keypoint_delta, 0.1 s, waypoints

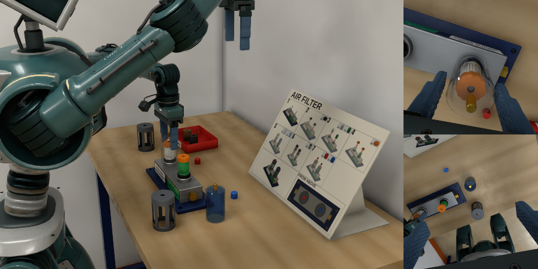R 79 196 1115, 0 100 0, 22 0 -98, 110. L -106 544 1350, 0 100 0, -46 0 89, 61. Base. Camera 674, -1 36 93, 100 1 0

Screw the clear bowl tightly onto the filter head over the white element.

R500501500 L500499500513500461487500539 B500500500
